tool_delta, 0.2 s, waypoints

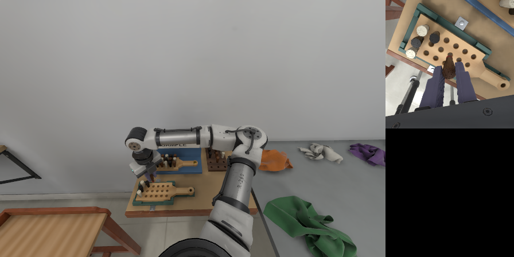R -183 513 327, 1 100 1, 69 -2 72, 17. Base. Camera 648, 0 60 80, 100 0 0

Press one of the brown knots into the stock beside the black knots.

R514467500501501500483 B500500500
